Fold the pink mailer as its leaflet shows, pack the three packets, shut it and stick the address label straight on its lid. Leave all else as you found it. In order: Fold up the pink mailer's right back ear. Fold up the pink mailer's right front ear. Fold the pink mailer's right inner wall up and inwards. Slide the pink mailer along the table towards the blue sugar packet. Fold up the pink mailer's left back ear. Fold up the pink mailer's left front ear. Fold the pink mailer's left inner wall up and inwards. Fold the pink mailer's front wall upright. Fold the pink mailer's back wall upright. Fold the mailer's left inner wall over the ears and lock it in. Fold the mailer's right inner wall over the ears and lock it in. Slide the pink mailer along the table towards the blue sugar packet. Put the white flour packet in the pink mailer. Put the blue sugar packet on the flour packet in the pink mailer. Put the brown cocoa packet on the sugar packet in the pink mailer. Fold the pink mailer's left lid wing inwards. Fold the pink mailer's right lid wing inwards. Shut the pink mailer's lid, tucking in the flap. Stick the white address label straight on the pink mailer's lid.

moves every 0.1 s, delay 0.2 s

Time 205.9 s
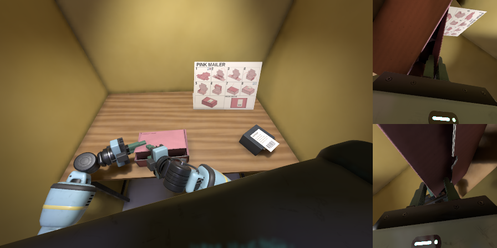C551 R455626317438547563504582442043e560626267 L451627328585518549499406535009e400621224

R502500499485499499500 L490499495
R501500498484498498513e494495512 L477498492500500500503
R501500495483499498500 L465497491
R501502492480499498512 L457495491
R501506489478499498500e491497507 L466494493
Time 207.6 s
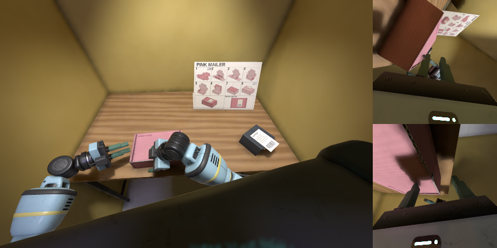C551 R456636311441580512509522403080e552623273 L433625324585518549499406535023e393618220

R491471503497500500500e483490516
R491472503497500500496
R491472503497499500500
R492474503497499499500
R495484502
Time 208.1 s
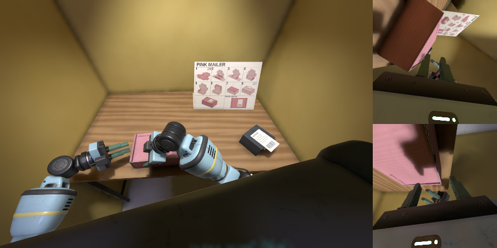C551 R453627312442581509509517402070e545620278 L434625323585518549499406535023e393618219

hold
L500500500
hold
hold
hold
B498502496
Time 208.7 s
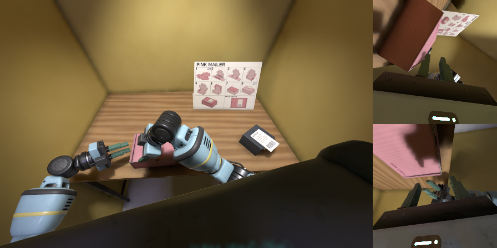C551 R450618313442581506510514402070e540616282 L433625323585518549499406535023e393618220

B493508484
B485516468
B479524454
B475529444
B473532439
B473531440
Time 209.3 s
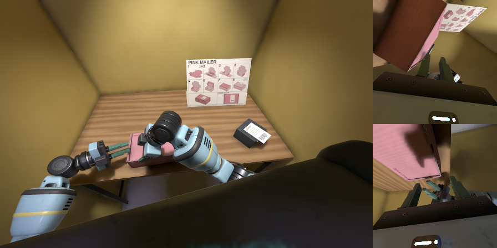C551 R450618313442581506510514401070e539616281 L433625323585518549499406535023e392618219

B476528447
B481522457
B488514472
B495505489
hold
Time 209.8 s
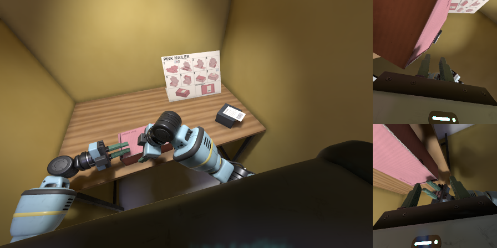C551 R450618313442581506510514402070e540617283 L434625324585517549499406535023e393618220

hold
hold
hold
hold
hold
